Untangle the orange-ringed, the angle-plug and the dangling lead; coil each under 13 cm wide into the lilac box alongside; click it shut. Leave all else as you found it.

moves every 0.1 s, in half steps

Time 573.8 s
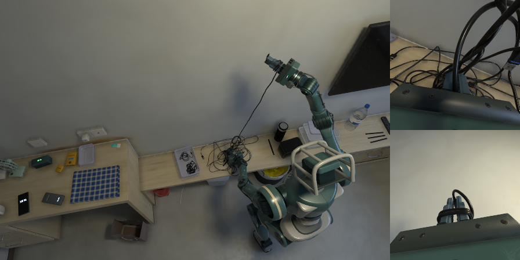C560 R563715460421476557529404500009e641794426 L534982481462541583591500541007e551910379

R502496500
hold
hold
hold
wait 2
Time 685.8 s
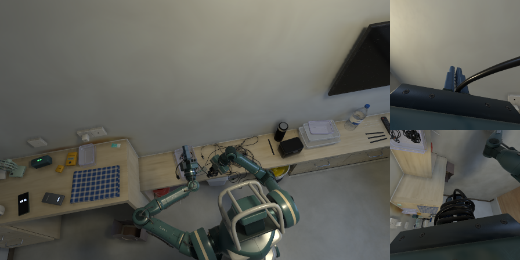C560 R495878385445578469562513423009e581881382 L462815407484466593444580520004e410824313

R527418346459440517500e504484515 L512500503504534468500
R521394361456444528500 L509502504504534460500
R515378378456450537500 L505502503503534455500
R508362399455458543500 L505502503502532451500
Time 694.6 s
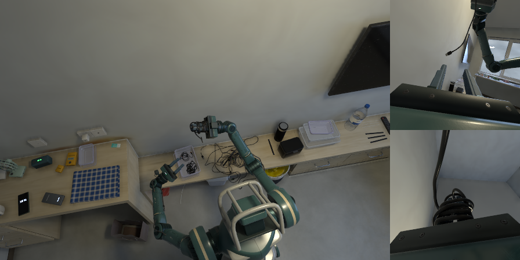C560 R475779414413456478508531405009e559860391 L451874410577464553556498418040e429877310

L508518527511520490500
L506512516506512493500
hold
L498502500500500500500
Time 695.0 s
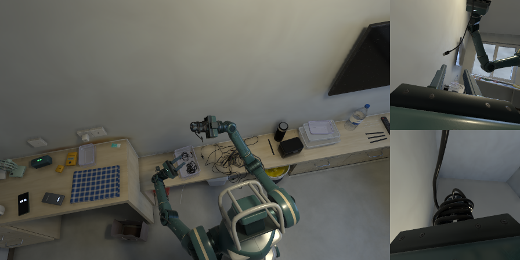C560 R475779414413456478508531405009e559860391 L453876414579458544548500412040e436874324

hold
hold
hold
L502500500501498502500
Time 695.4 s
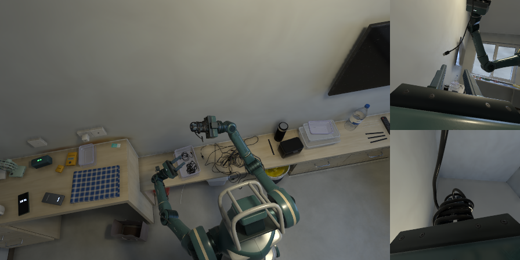C560 R475779414413456478508531405009e559860391 L453876414579458544548500412040e436874324

L514492512508492510500
L527484525516484518500
L534480531521480524500
L535480533521480526500
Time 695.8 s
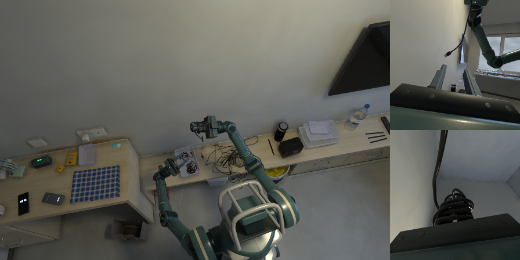C560 R475779414413456478508531405009e559860391 L457873418580462547555514418040e436875323

L533480533521480526500
L533480533521480526500
L534480531521480526500
L534480531521478524500
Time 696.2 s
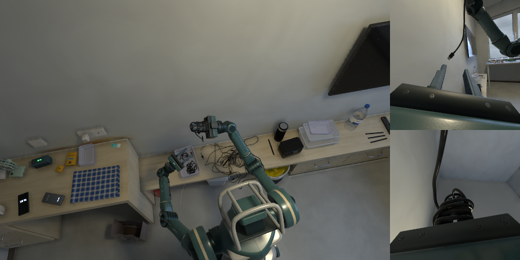C560 R475779414413456478508531405009e559860391 L464869425579469553561537430040e436875322

L534480531521478524500
L533480533521480526500
L531478532521480526500
L530480530521482524500
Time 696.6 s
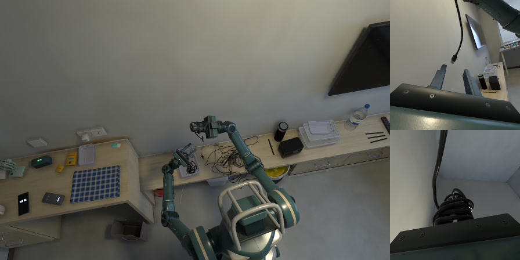C560 R475779414413456478508531405009e559860391 L471865431575474561562558447040e437876323

L518488519513488513500
hold
L500500500
L500500500500500500500
L502500500
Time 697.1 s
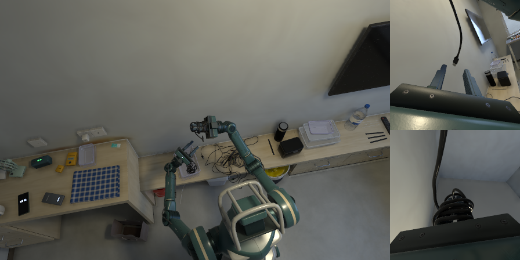C560 R475779414413456478508531405009e559860391 L474863434574475563561564454040e438876324

L512496511
L524492520
L531488526
L531490526
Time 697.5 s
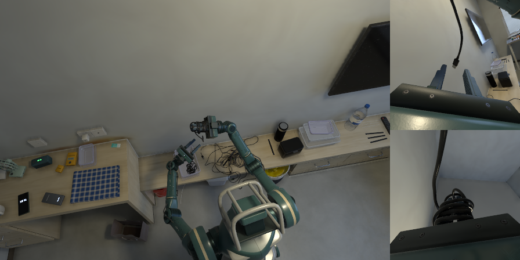C560 R475779414413456478508531405009e559860391 L478862437574475563561564454040e441875327

L531490526
L529492525
L517494516
L505498505
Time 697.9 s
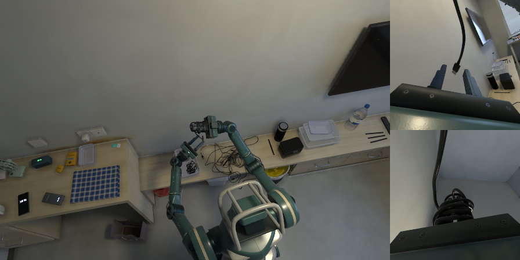C560 R475779414413456478508531405009e559860391 L483860442574475563561565454040e445873332

L500500500
hold
L502500500500500500490
L513496507
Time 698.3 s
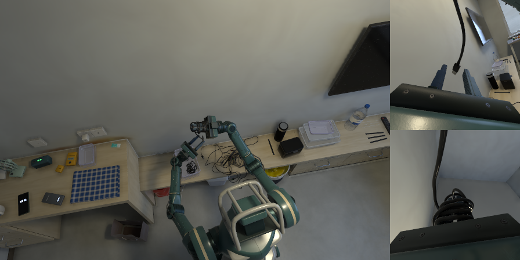C560 R475779414413456478508531405009e559860391 L484860442574475563561565454034e445873332

L522494511500500500461
L519494509
hold
hold
hold
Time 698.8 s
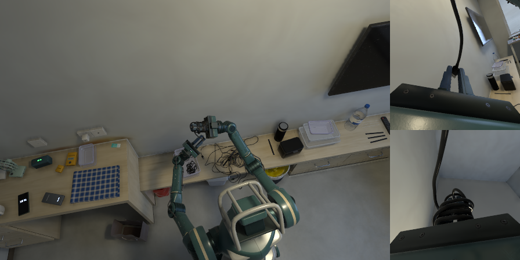C560 R475779414413456478508531405009e559860391 L486859444574475563561565454016e446872334

hold
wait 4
R501494496499500506500 L483494484495488497500
R502490492497500512500 L467490465491474494500
R501488488497502514500 L456488450490468491500
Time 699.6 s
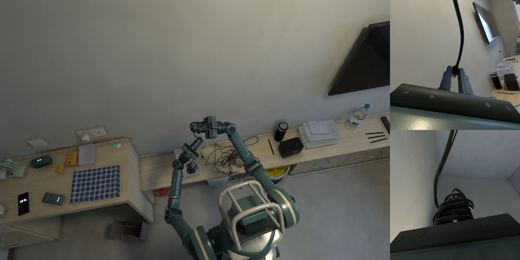C560 R475777413415452479507530405009e557861390 L482858439565476572568561459016e442876327

R501488488497502514500 L458486451490470491500
R502488492496500516500 L460486453489470493500
R502490492496500516500 L462486454490470491500
R502488492497500514500 L460486453490472491500
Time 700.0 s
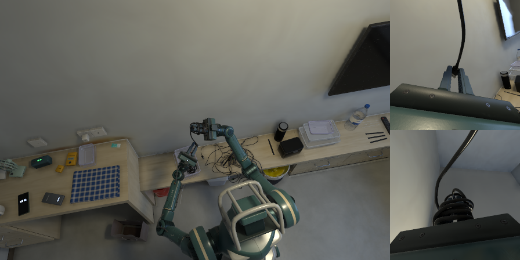C560 R476775411420442481503528404009e554864387 L473855429546479586579554471016e431878311

R502488490497500514500 L458486453490470491500
R502488490497500514500 L457486455489470493500
R502488490496502516500 L458486453490470491500
R504488491496502516500 L458486453490470491500
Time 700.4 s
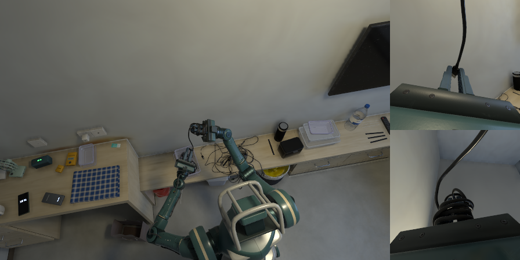C560 R476773409427434483500526403009e549866383 L465852419525484595587547485016e420872301

R502490490497500514500 L458488453490468491500e461458464
R502490490497500514500 L456490452487468493500e467460467
R504490493497500514500 L457490455489472493500e476470470
R503492495 L475496469493482496500
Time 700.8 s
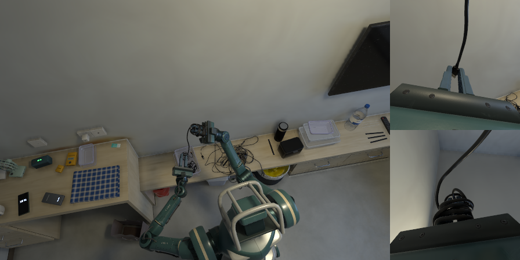C560 R477771408433427484497523403009e545868379 L456850410504491599591542500016e413864293

R500496498 L490498489
hold
hold
hold
R500496500
